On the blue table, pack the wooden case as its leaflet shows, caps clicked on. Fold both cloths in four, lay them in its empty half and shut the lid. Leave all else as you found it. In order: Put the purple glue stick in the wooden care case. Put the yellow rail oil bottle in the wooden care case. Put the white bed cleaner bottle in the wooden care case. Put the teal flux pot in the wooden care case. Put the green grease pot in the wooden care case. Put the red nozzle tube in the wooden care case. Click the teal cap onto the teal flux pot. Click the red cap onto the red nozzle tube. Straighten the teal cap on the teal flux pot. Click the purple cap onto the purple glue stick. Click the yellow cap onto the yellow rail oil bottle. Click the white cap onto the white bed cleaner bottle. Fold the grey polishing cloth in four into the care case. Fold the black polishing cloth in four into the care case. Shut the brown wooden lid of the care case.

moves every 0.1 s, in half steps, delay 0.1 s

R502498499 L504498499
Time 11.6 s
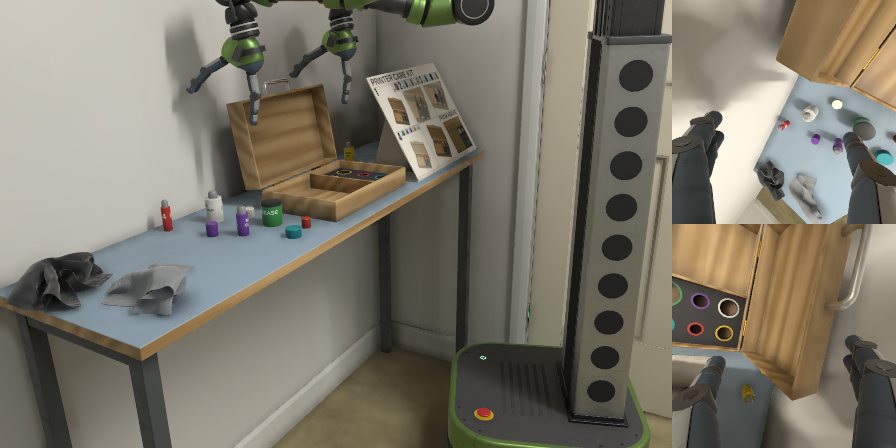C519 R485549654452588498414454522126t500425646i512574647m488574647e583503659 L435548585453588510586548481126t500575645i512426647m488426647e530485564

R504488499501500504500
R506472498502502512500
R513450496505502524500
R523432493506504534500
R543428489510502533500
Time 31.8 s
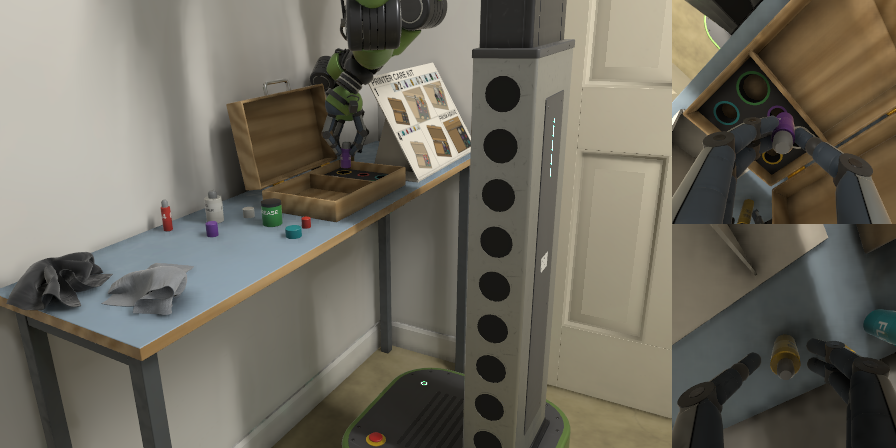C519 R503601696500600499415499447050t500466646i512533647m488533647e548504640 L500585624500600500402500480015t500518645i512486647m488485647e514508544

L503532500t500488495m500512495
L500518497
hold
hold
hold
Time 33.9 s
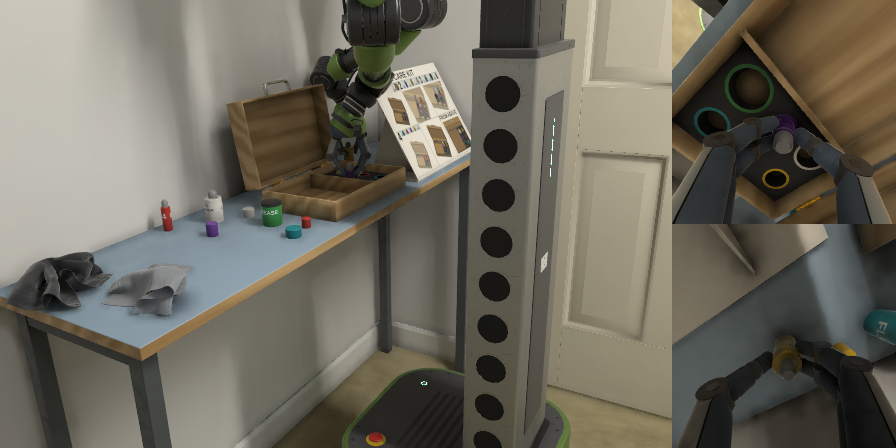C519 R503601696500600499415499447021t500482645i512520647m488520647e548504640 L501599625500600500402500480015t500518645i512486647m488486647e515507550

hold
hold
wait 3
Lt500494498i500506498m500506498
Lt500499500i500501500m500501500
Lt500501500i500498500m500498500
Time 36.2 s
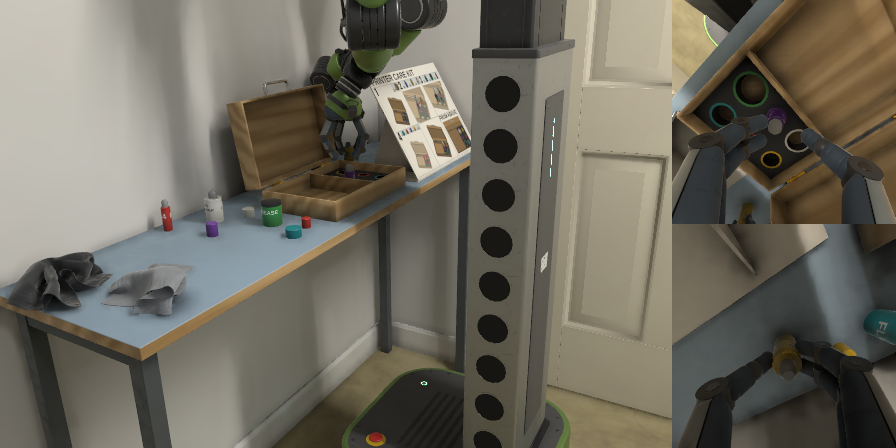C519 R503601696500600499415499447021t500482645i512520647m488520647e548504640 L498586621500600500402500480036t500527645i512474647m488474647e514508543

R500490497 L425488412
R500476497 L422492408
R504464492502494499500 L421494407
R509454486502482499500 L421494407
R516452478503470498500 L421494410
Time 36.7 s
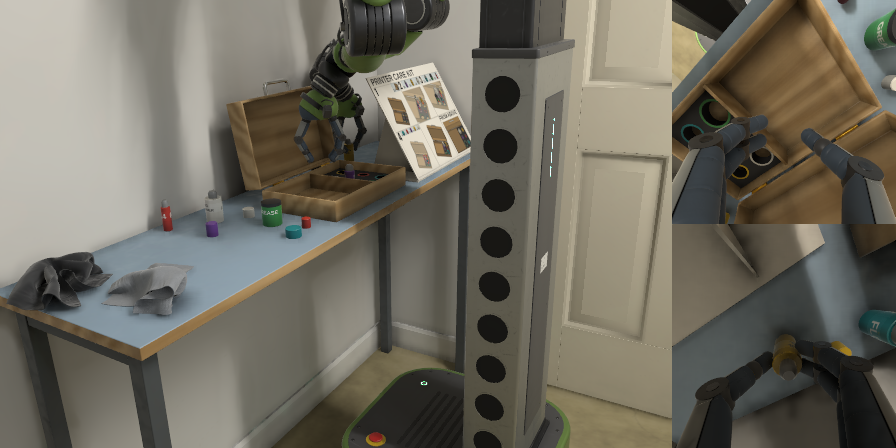C519 R503598695500600500416500446021t500482645i512520647m488520647e549504639 L483584605501600500402501480036t500527645i512474647m488474647e514510527

R521456471502462496500 L421494410
R521462469504456495500 L421494410
R520468464505454494500 L421496410
R518476461507454492500 L415496419
R516482458506456491500 L409496431
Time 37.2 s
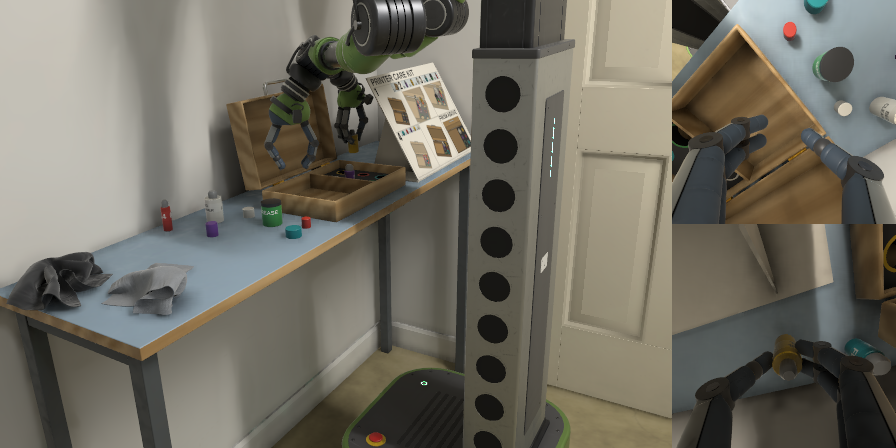C519 R506590690503600502432503427021t500482645i512520647m488520647e559508630 L468583588501600500402501480036t500528645i512474647m488474647e519509515

R513492455509456488500 L400496445
R508502451512458486500 L392496462
R505512448516460485500 L385496472
R500522444519462483500 L383498479
R497528437521466481500 L381498480
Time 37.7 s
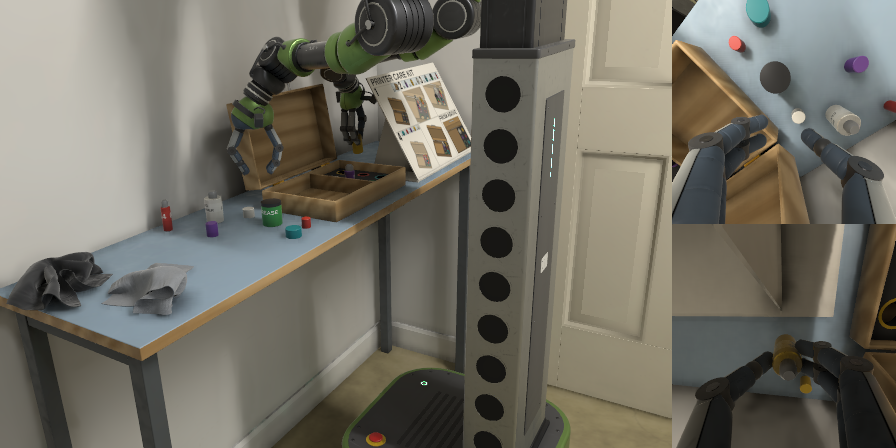C519 R508590682510599511456514411021t500482645i512520647m488520647e568509623 L448583579501600500402501480036t500528645i512474647m488474647e521509518

R492530430523474480500 L381498480
R487520424520484480500 L393504482
R482502423517496482500m500489496 L411514485
R478478426509502488500 L440526491
R478456431501504494500 L466534496
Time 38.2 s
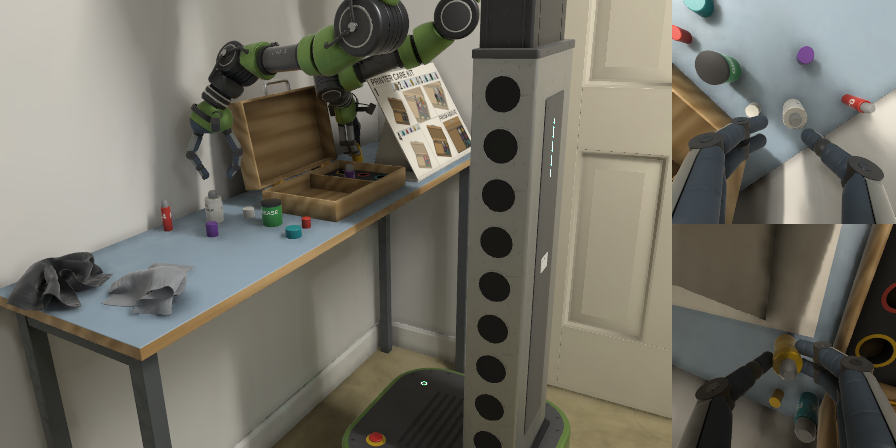C519 R506593669520595526471531409021t500482645i512520647m488520647e567509622 L427584576501600500402501480036t500528645i512474647m488474647e513510528

R478446439490498503500 L486532498
R482446443480492510500
R484456447475484517500
R485472448470478520500
R485488451470476523500 L502500499
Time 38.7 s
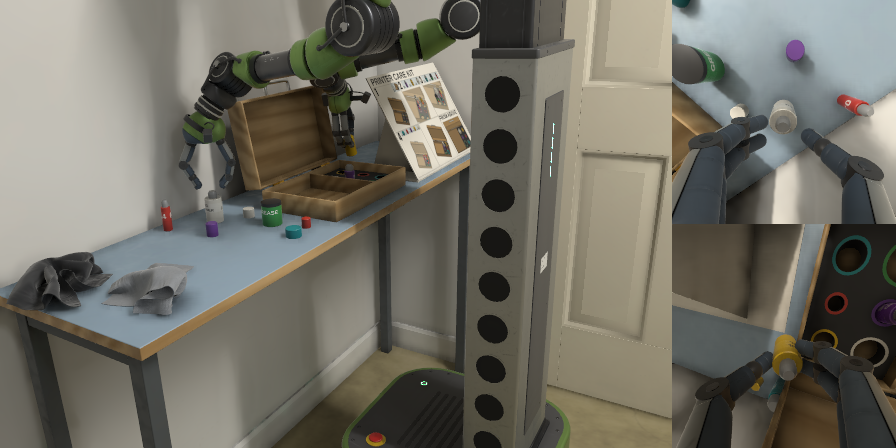C519 R502585657515597519473522406021t500482645i512520646m488520647e570509621 L424589576500600500402500480036t500528645i512474647m488474647e509509531

R485504454469474522500
R487518460472478519500
R490530470478484514500
R495536481486490511500
R498536491
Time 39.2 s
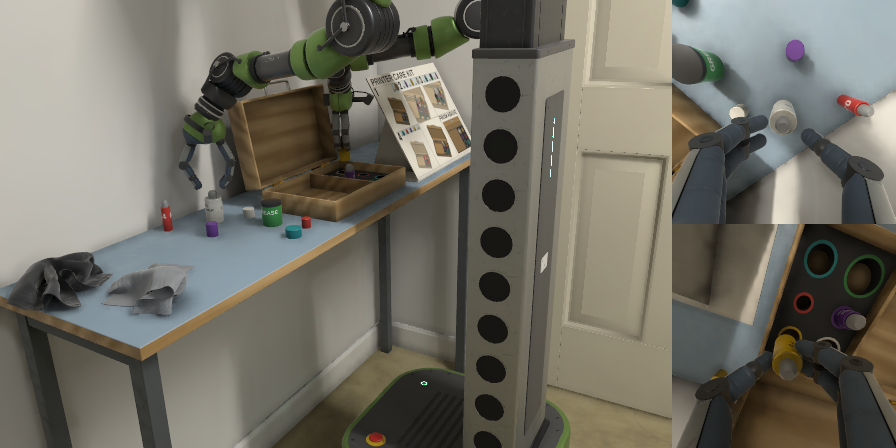C519 R499587649502600502486502401021t500482645i512520646m488520647e578509620 L424589576500600500402500480036t500528645i512474647m488474647e509509531

R501530494
hold
R502508499
hold
hold
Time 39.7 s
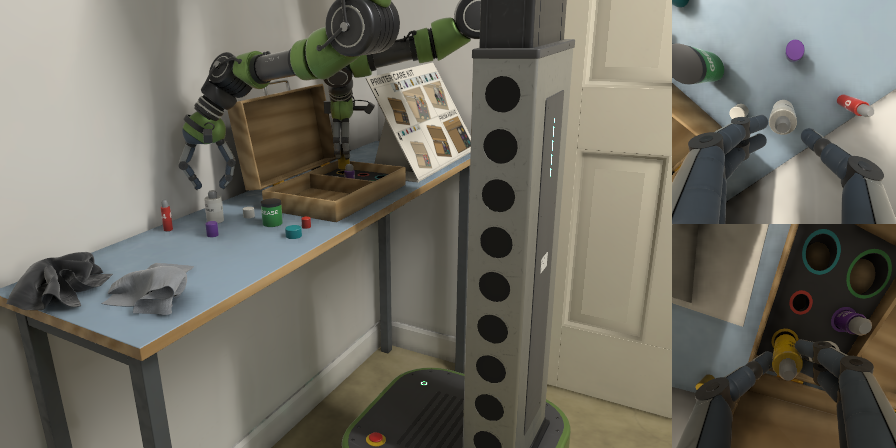C519 R498592648500600500488500401021t500482645i512520646m488520647e578509620 L424589576500600500402500480036t500528645i512474647m488474647e509509531

hold
hold
L503498500
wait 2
R500502500497500500500 L503498500t500508500i500492500m500492500
R500504503494500499500 L506498501t500509500i500491500m500491500
R500508503493500500500 Lt500507500
R500510500 L504500499
R502514499 L502504499
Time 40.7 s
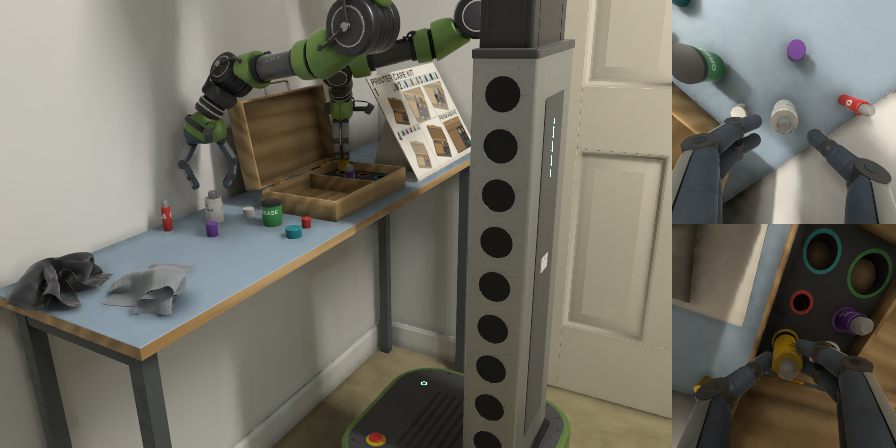C519 R498592648500600498488498401021t500482645i512520646m488520647e577509620 L425589576500600500402500480051t500535645i512467647m488466647e509509531

R502516499 L502510499
R502518499 L502520499
R502520499 L502530499
R502520499 L502538499
R503520500 L502540499
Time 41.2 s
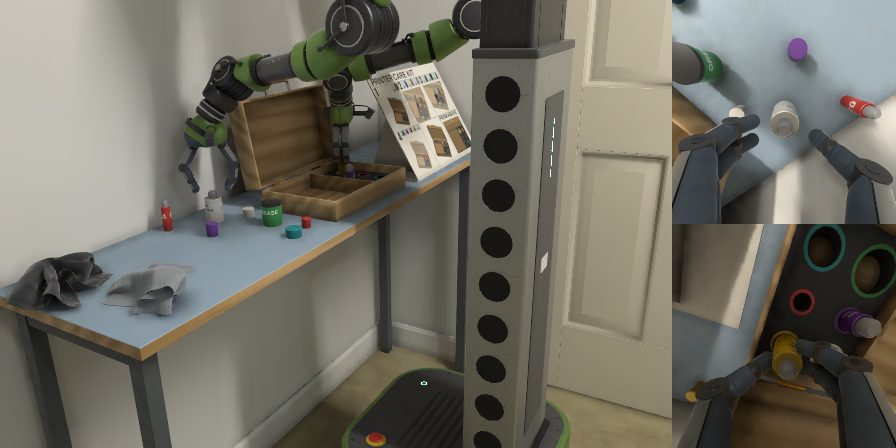C519 R498595648500600496487496401021t500482645i512520646m488520647e576509620 L425591576500600500402500480053t500536645i512466647m488465647e509509531

R500514500 L503538500
R503512500 L502532499
R502506499
hold
hold
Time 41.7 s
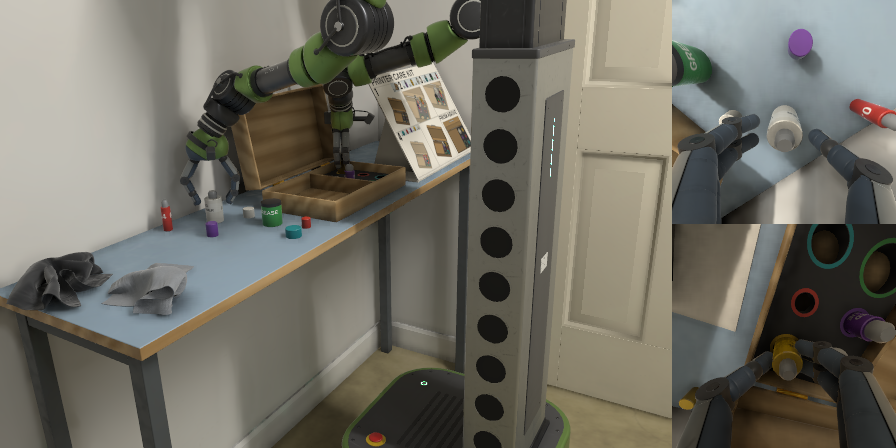C519 R498599648500600496488496401021t500482645i512520646m488520647e575510620 L425598576500600500402500480053t500536645i512466647m488465647e507509533

L503500500
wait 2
Rt500509497i500492497m500491497 Lt500496500i500505500m500505500
Rt500503499i500497499m500497499 Lt500495500i500506500
Rt500499500i500501500m500501500 Lt500495500m500505500
Rt500498500i500502500m500502500 Lt500495500i500506500m500506500
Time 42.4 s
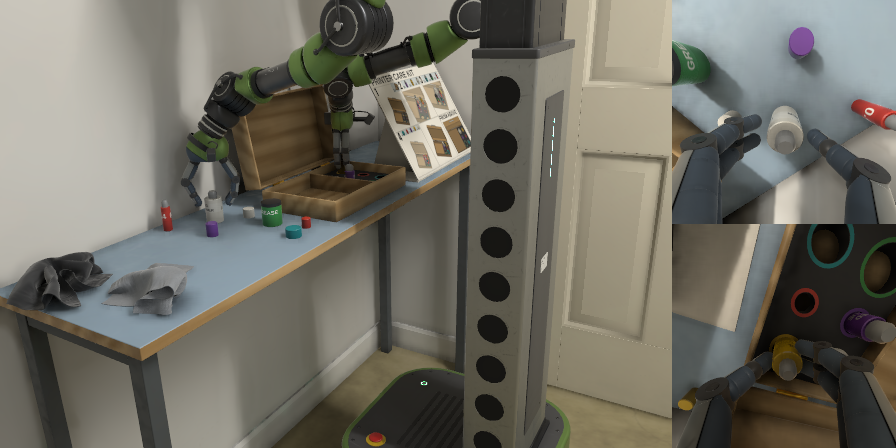C519 R498599648500600496488496401022t500481645i512520646m488520647e575510620 L425599576500600500402500480047t500533646i512469647m488468647e506509533

Rt500497500i500503500m500503500 Lt500495500i500506500m500506500
Ri500503500m500503500 Lt500495500i500506500m500506500
Lt500495500i500506500m500506500
Rt500497500i500499500m500500499 Lt500495500i500506500m500506500
Ri500499500m500499500 Lt500500499i500501499m500506500
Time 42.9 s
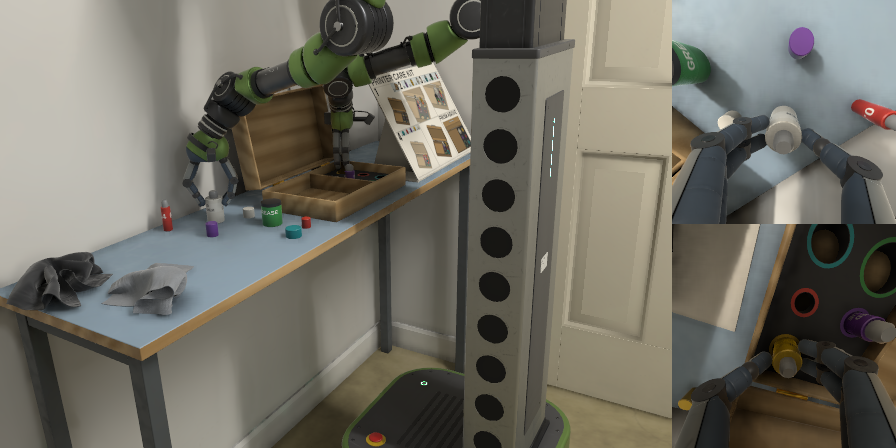C519 R498599648500600496488496401029t500478646i512524647m488524647e575510620 L425599576500600500402500480033t500526646i512476647m488476647e506509533

Lt500496499i500504499m500503499
Lt500490497i500507497m500505498
Lt500486496i500510497m500507497
Lt500490497i500508498m500506498
R503498500 Lm500507498
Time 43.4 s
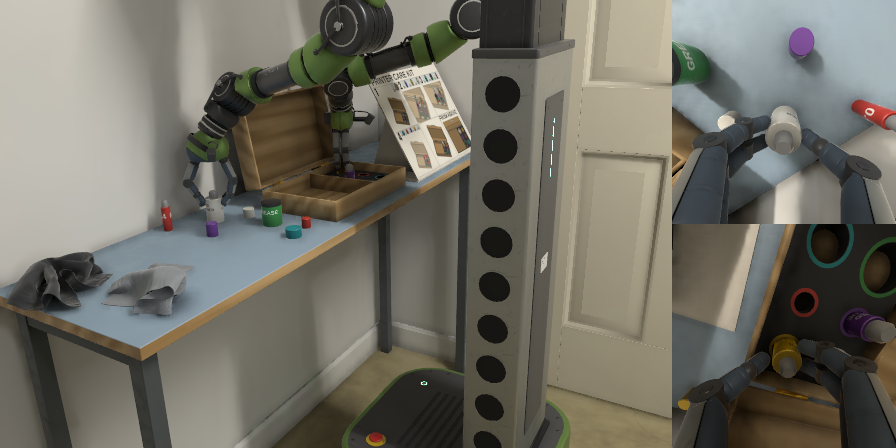C519 R498599648500600496488496401030t500476645i512523647m488523647e575510620 L425599576500600500402500480029t500525645i512478647m488478647e506509533

R503494500
R503486500 Li500509498
R502476499 Lt500490497i500509497
R502464499
R502456499 Lm500508497
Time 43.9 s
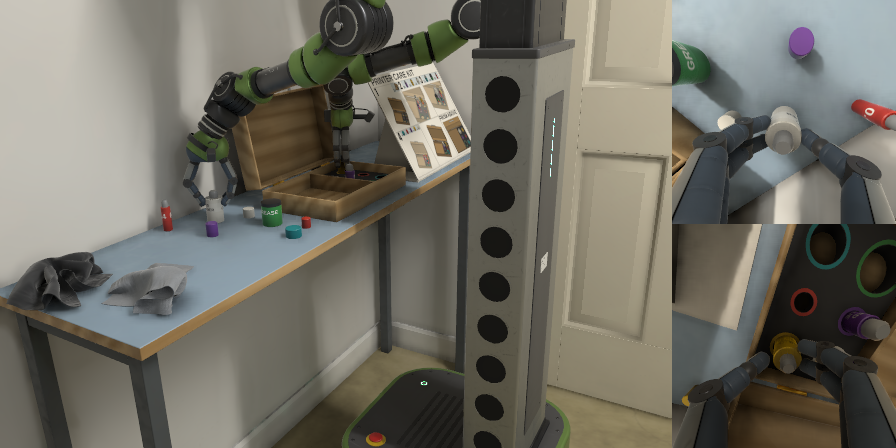C519 R498597648499600496487496401030t500476646i512523647m488523647e576509620 L425599576500600500402500480029t500525645i512478647m488478647e506509533

R502454499 Li500510497
R502458499
R502470499 Lt500489497
hold
Lm500509498
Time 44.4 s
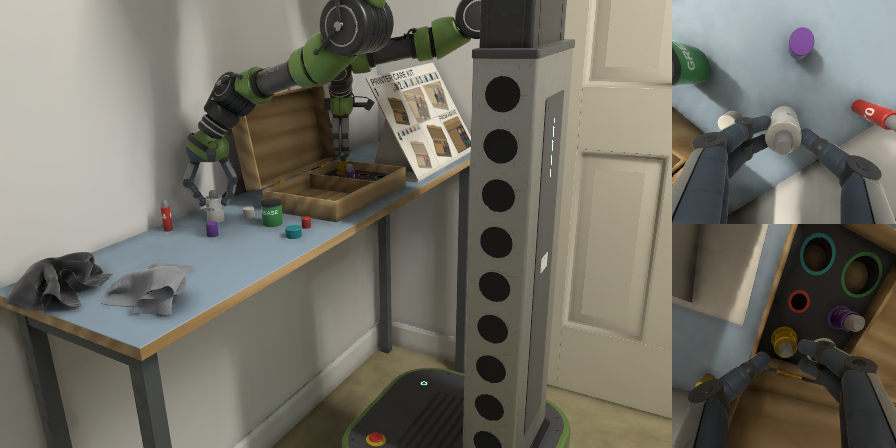C519 R498589648499600496487496401030t500476646i512523647m488523647e578509620 L425599576500600500402500480029t500525645i512478647m488478646e506509533

hold
Lt500488497i500511497
Lm500509497
R501498502502500499500t500496500i500504500m500504500 Lm500510497
R502490506506504495500t500491500i500509500m500509500 Lt500488496
R503480513512508493500
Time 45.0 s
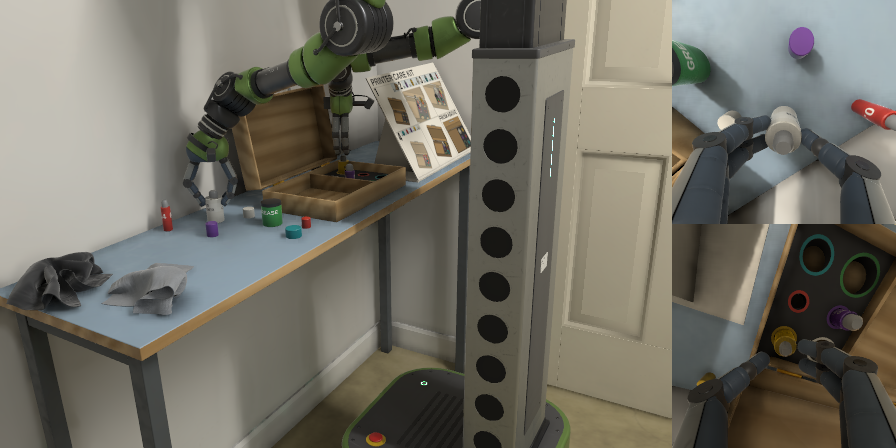C519 R498589648500600496487496401032t500475646i512524647m488524647e578509619 L425599576500600500402500480029t500524645i512478647m488478647e506509533

R505470524521514489500
R506468534526518485500 L502496499
R508476544531520481500 L502478499
R513490553533520480500 L504458499
R516510561534520482500 L522440503
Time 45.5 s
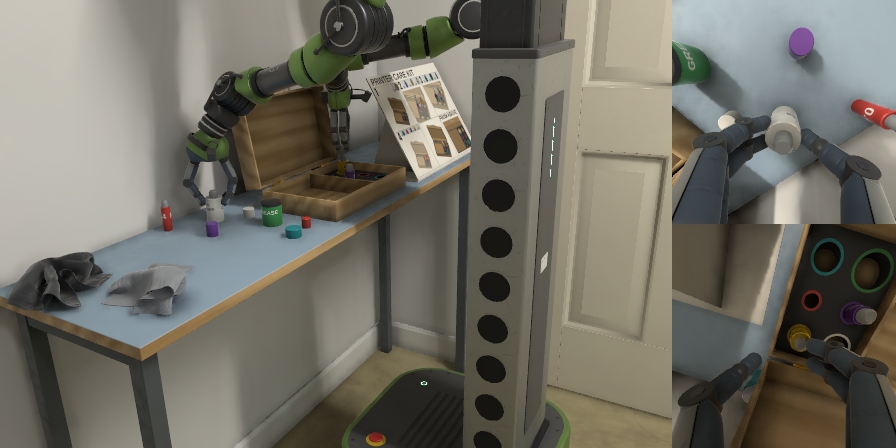C519 R499584653507599509480510403048t500467646i512532647m488532647e574510620 L425598576500600500402500480029t500524645i512478647m488478647e507509533

R521530567531516484500 L546432505
R526544571522512493500 L576436507
R532550571511508501500 L597442511
R534542567497508512500 L609452517
R530526562485512519500 L611460526
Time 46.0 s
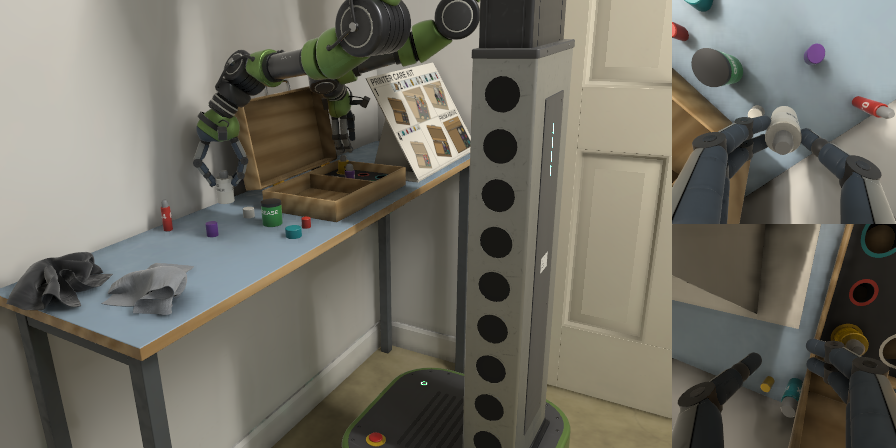C519 R503590666517595524471528409048t500467646i512532647m488532647e567509622 L434587577500600500402500480029t500524645i512478647m488478647e515510527

R520510555477518523500 L608470538
R509498548475524524500 L605480551
R500492543476528521500 L600488565
R492488536476530521500 L596494573
R487488533476532518500 L589496583
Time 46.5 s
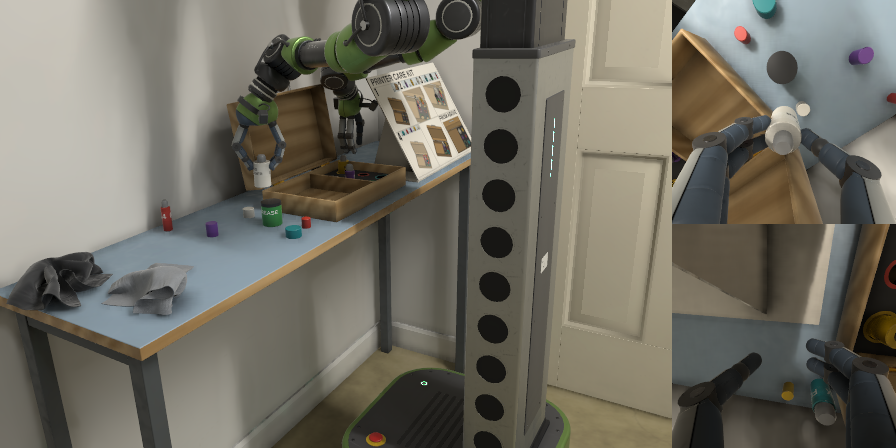C519 R506593677507599510458512410048t500467646i512532647m488532647e569509622 L454581585500600500402499480029t500524645i512478647m488478647e520509519

R482490529476534518500 L584498590
R479492526478536517500 L577498597
R477494525478536517500 L572498601
R474496522478538517500 L569498603
R471496522478538517500 L568498604
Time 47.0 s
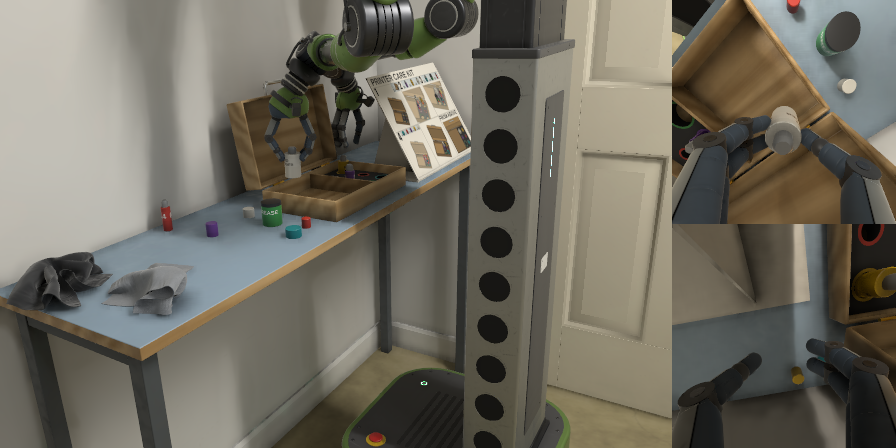C519 R502591682495600495438493422048t500467646i512532647m488532647e564509627 L469581602500600500402499480029t500524645i512478647m488478647e514509525

R469496519478538517500 L568498604
R468498517479536516500 L568500604
R465498514479536516500 L566500603
R463500511478536517500 L563504598
R456500506479536519500 L551518579
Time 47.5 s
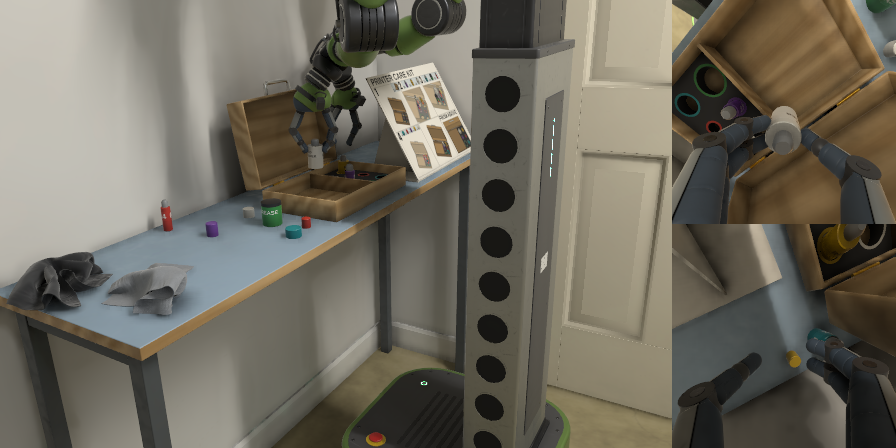C519 R496591686481597483423475441048t500467646i512532647m488532647e558507633 L482581622500600500402500480029t500524645i512478647m488478647e511508542

R454504500477536520500 L537536555
R449506486475534519500 L522546529
R447508473473528518500 L509544511
R452508457473518513500 L504530502
R458508449476506508500 L500516497
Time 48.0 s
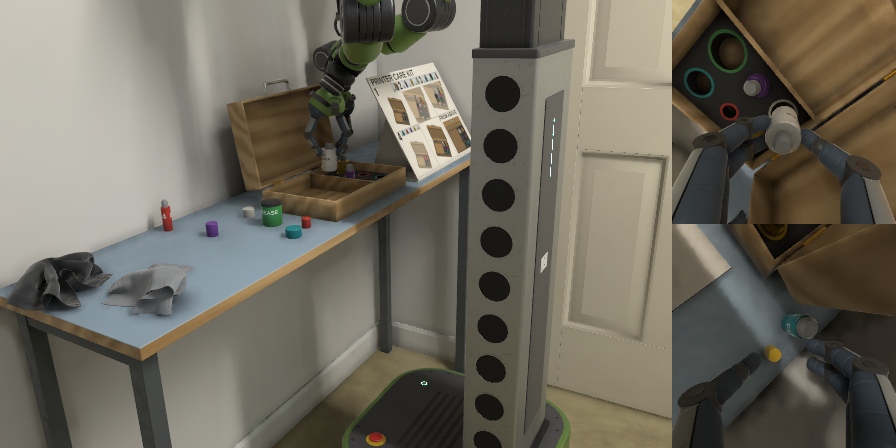C519 R487592685465590474416458465048t500467646i512532647m488532647e552505639 L489588634500600499402500480029t500524645i512478647m488478647e512505555

R468506449481498505500
R477506457485494504500
R487502470
hold
hold
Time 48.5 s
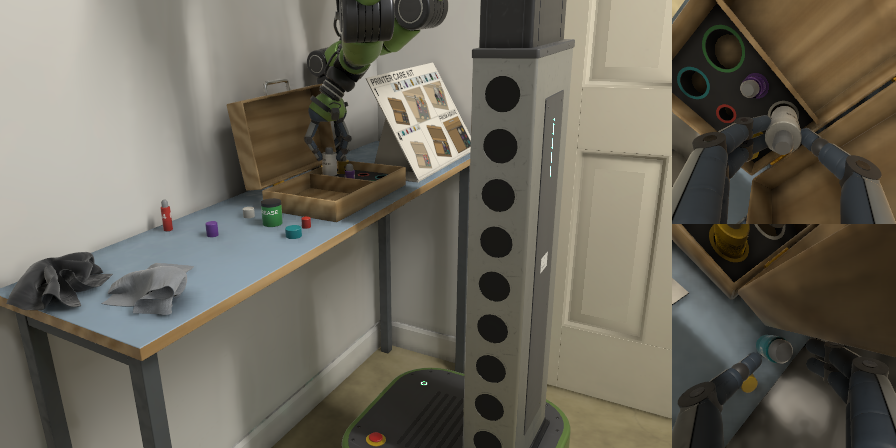C519 R480594677461585464418450472048t500467646i512532647m488532647e549504641 L489590634500600500402500480029t500524645i512478647m488478647e512505556

hold
R500498497
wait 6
R499504498 L500502497
R499510498 L500508497
R499520498 L500512497
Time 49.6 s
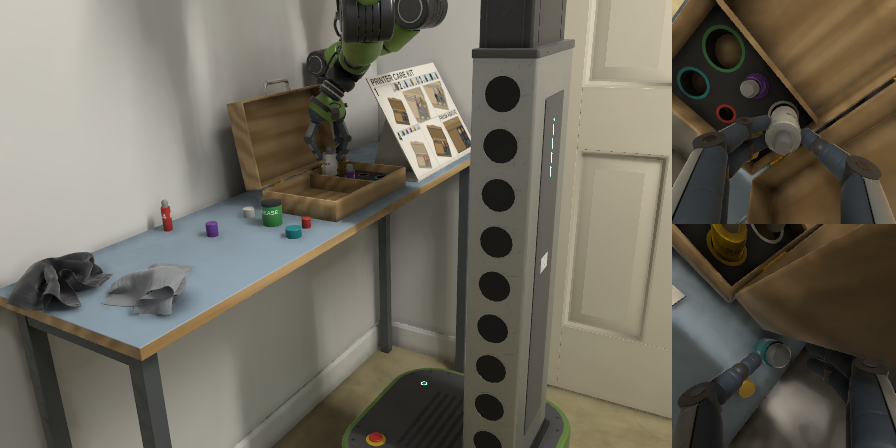C519 R480594676461584463418450472048t500467646i512532647m488532647e549504641 L489590634500600500402500480029t500524645i512478647m488478647e512505556

R499524498 L500516497
R499528498 L500518497
R499528498 L500520497
R500530497 L500520497
R500528497 L502520496
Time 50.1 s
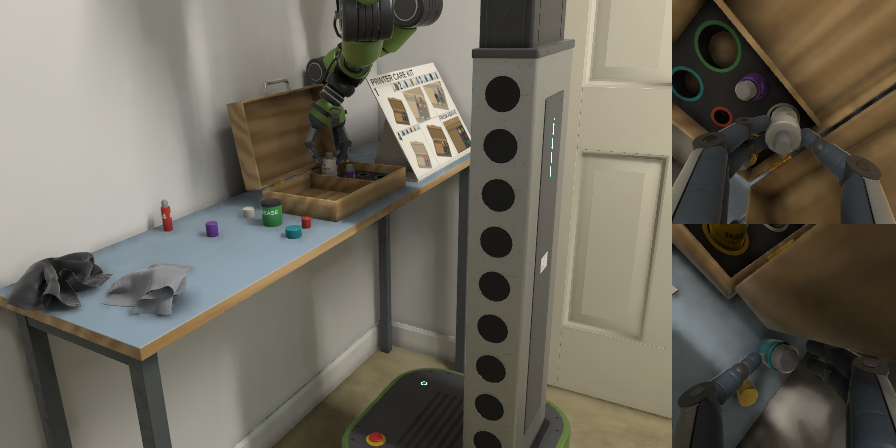C519 R479599676461584463418450472048t500467646i512532647m488532647e546502643 L489593634500600500402500480029t500524645i512478647m488478647e512505557

R500524497 L502518496
R502518499 L500516497
R503512498
hold
hold
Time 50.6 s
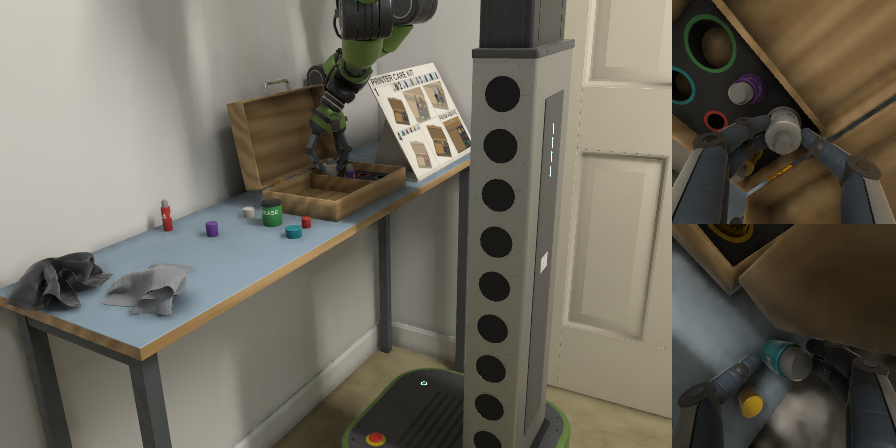C519 R479603676461584463418450472048t500467646i512532647m488532647e543501645 L489597633500600500402500480029t500524645i512478647m488478647e512504559

hold
R500498497
hold
hold
hold
hold
R499498496
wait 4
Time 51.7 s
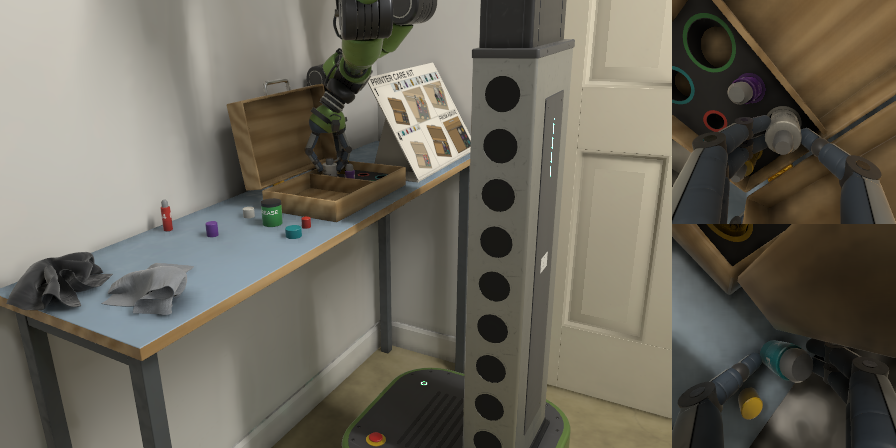C519 R479604676461584463418450472048t500467646i512532647m488532647e543501645 L489597634500600500402500480029t500524645i512478647m488478647e511504559

Rt500505500i500495500m500495500 Lt500494499i500506499m500505499
Lt500501500i500501500m500501500
Rt500505500i500495500m500495500 Lt500502500i500499500m500499500
Rt500505500i500495500m500495500 Lt500502500i500497500m500497500
Rt500505500i500495500m500495500 Lt500502500i500496500m500496500
Rt500501500i500499500m500495500
Rm500495500 Li500497500m500497500
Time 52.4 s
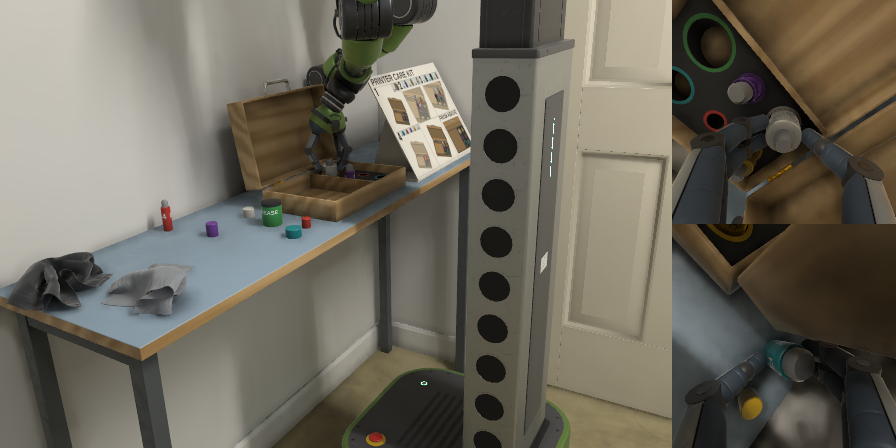C519 R479604676461584463418450472035t500473646i512526647m488525647e543501645 L489597634500600500402500480035t500527645i512475647m488475647e511504559

Rm500494500
Rt500505499i500496499m500498499 Li500499499
Rt500509498i500494499m500497499
Rt500506498i500496499m500499499 L502488499
Rt500506498m500497499 L503468498t500501500
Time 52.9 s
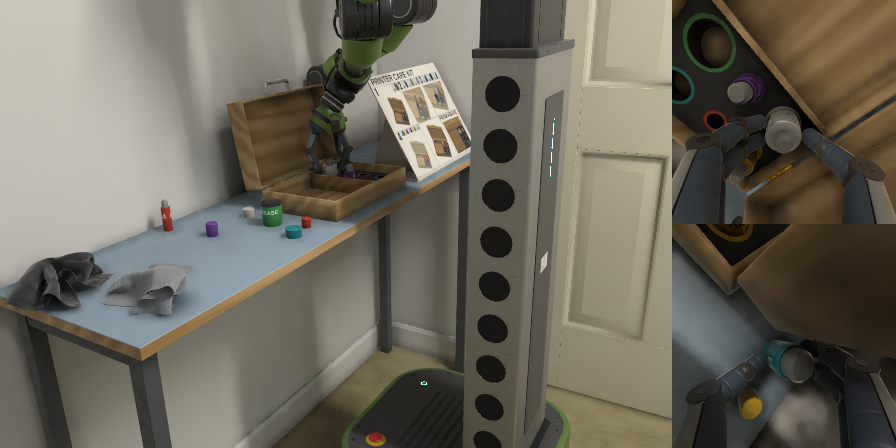C519 R479604676461584463418450472033t500474646i512525647m488522647e543501645 L489597633500600500402500480039t500528645i512472647m488472647e511504559

Ri500496499m500496499 L500446493
Rt500506499i500495499 L494430482500498500500
Rm500495499 L484434459
Ri500494499 L472450434500496500500
Rt500507498 L461472409500496500500
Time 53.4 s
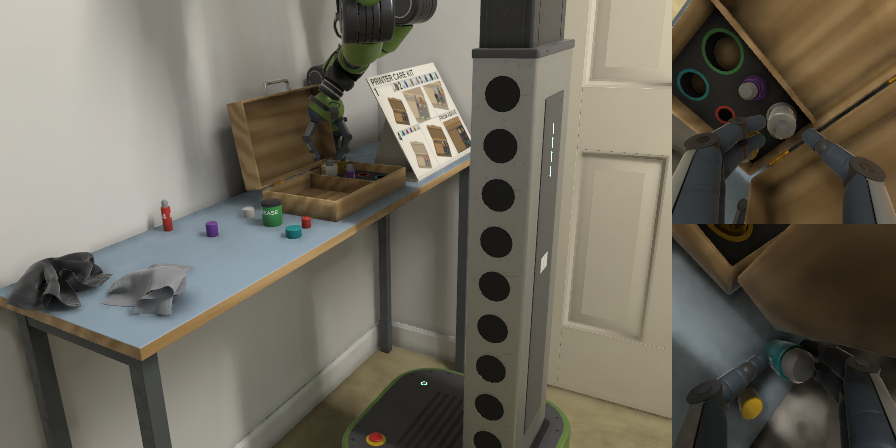C519 R479604676461584463418450472032t500475645i512525647m488522647e543501645 L488588632500600500402500480040t500529645i512472646m488472647e512506553

Rm500495498 L451488394500494500500
L448494389500494500500
Rm500494498 L447498385500494500500
L447498385500494503500
Rm500495499 L448500383500494503500
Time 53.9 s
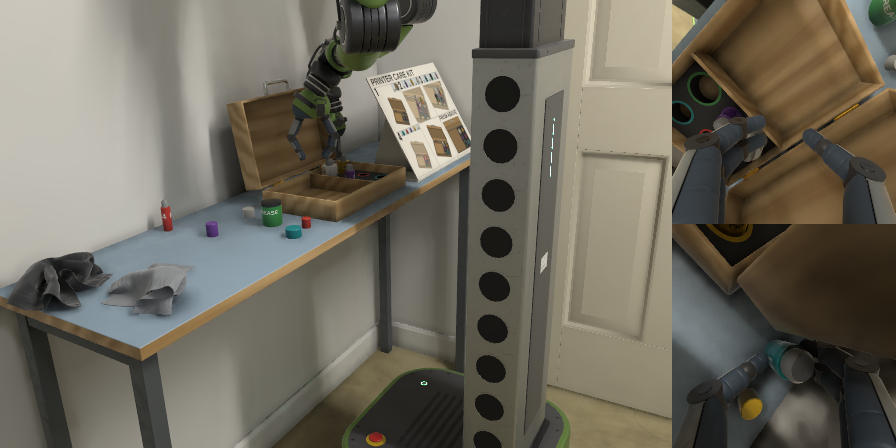C519 R479604676461584463418450472031t500475645i512525647m488522646e543501645 L479584613501600500403501476040t500529645i512472646m488472647e512509535

L448500386500494503500
L450500385500494500500
L448500386500494500500
L448500386500494500500
L448500386498494501500
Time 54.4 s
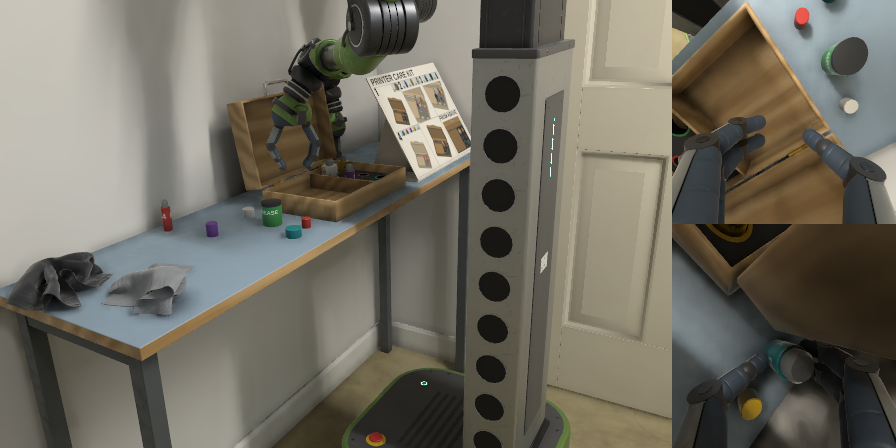C519 R479604676461584463418450472031t500475645i512525647m488522646e543501646 L469585592500600500404500472040t500529645i512472646m488472647e517509518

L450500385498494501500
L454506394500494503500
L463516412
L474528439
L485536464498498501500
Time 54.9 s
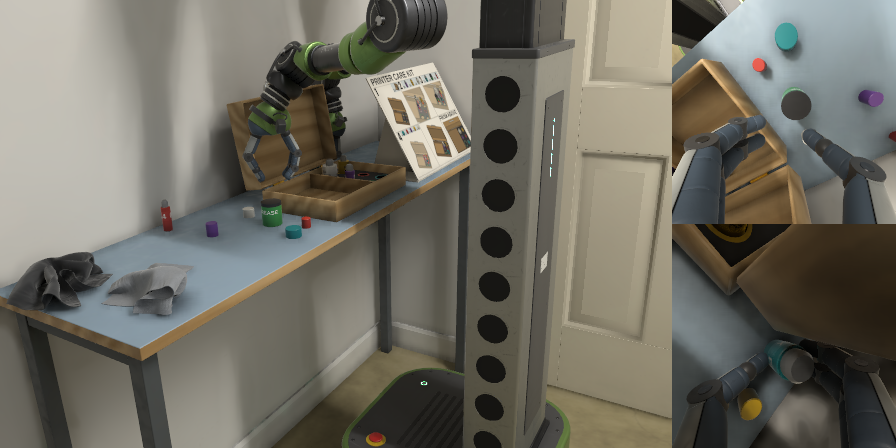C519 R479604676461584463418450472031t500475645i512525647m488522646e543501646 L459585571500600500405500469040t500529645i512472646m488472647e527507510

L494534482
hold
hold
hold
hold
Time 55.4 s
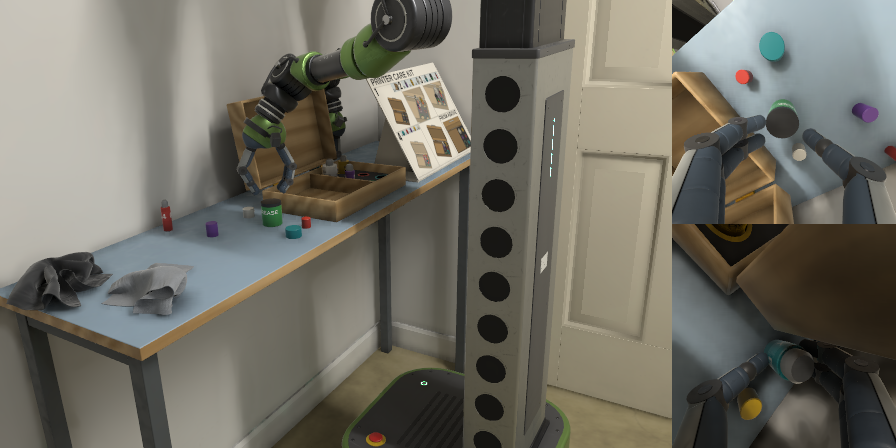C519 R479604676461584463418450472031t500475645i512525647m488522646e543501646 L457591567500600500405500468040t500529645i512472646m488472647e528507511

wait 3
R503498500 L503500500
hold
R503498500
hold
hold
R512496503 Lt500508500i500491500m500491499
R525494506 Lt500510500i500490500m500490499
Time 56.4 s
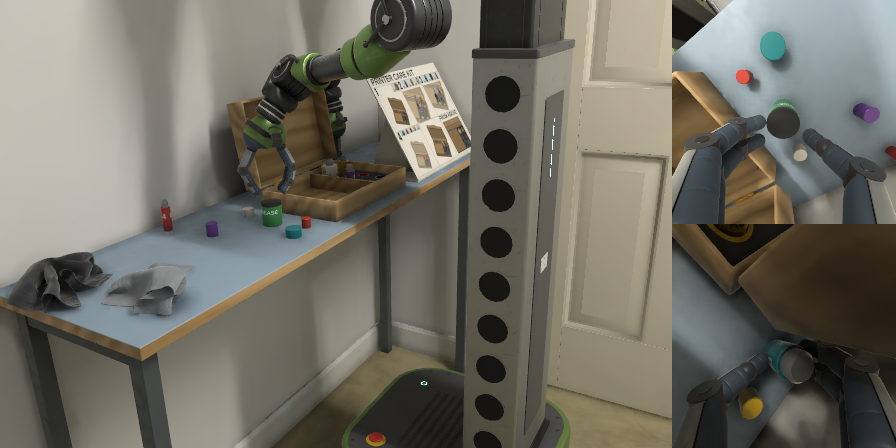C519 R479604676461584463418450472031t500475645i512525647m488522646e543501646 L457591567500600500405500468040t500529645i512472646m488472647e528507511

R541494511500498500500 L503500500m500491500
R553492513500496500500
R562494515500494500500
R563494520500490500500i500494498
R562498525500488500500 L502504499
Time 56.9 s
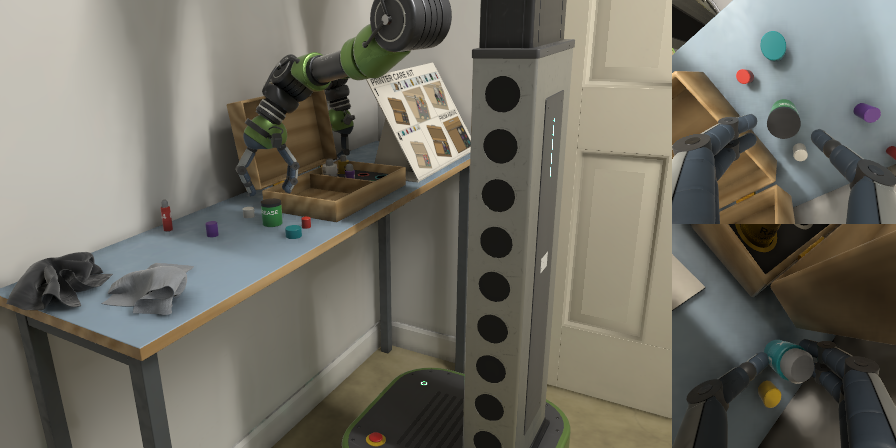C519 R486603678462584462419450471031t500475645i512525647m488522646e548503643 L458591567500600500405500468059t500539645i512463646m488462647e528507511

R557498535500488500500 L502508499
R553500540500490500500 L500518497
R548500546500490500500 L500524500
R545500552500492500500t500508498 L502528499
R541502554502492499500i500494499m500494499 L502530499
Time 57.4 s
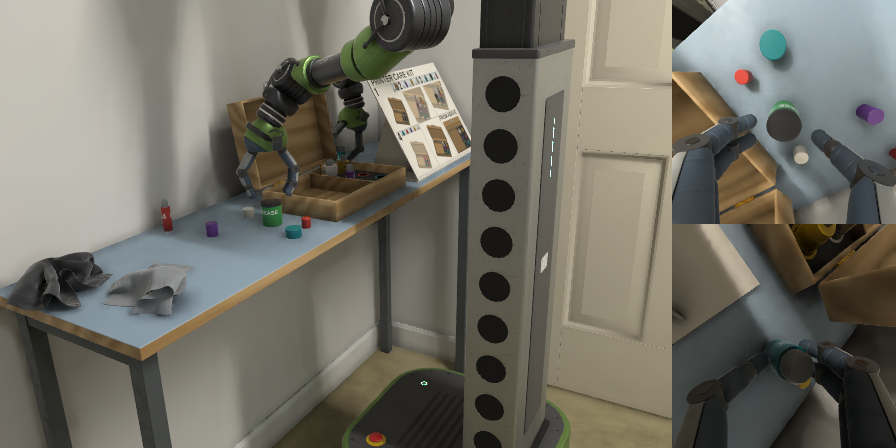C519 R497603684464584459421450465030t500475645i512524646m488522646e552504645 L458593567500600499405500468059t500539645i512463646m488462647e527507512

R537502552502494499500 L502528499
R531502547502494499500 L500526497
R526502538m500494498 L500520497
R519500528500496500500i500493498 L500514497
R513500517 L502508499
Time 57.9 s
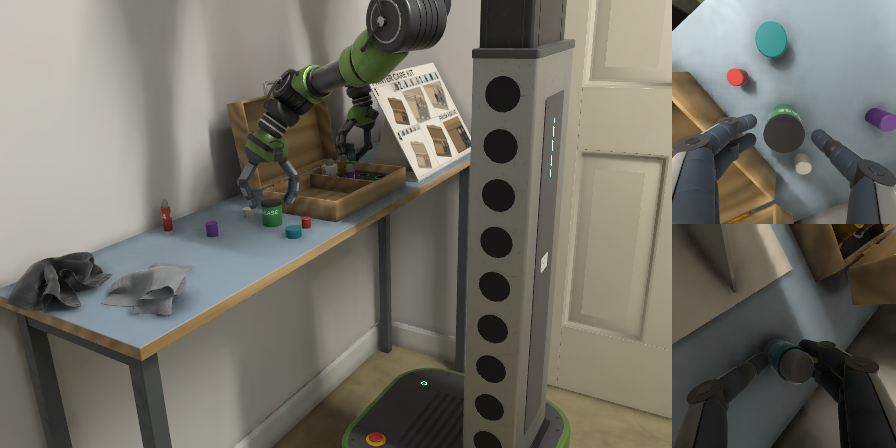C519 R504603694466584458422450462030t500475645i512524646m488521646e552502651 L458599567500600500405500468059t500539645i512463646m488462647e526508513

hold
hold
hold
hold
Rt500506498i500495499m500496499 Lt500496500i500504500m500504500
Rt500502500i500498500m500499500 Lt500495500i500505500m500505500
